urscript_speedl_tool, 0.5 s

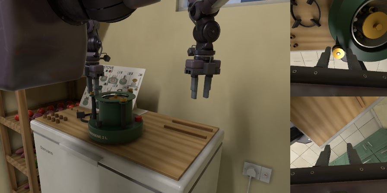R 194 164 664, -1 100 0, 94 1 35, 39. L -228 205 855, 0 100 0, 74 0 -67, 37. Base. Camera 407, 0 25 97, 100 -2 0

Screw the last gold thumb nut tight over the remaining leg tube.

speedl(in_tool([0.000, 0.000, 0.000, 0.00, 0.00, 0.00]), a=5) # right
rq_move(165) # right
speedl(in_tool([0.000, -0.003, 0.001, 0.00, 0.00, -0.01]), a=5) # left
rq_move(169) # left
set_base([0.000, 0.000, 0.000])
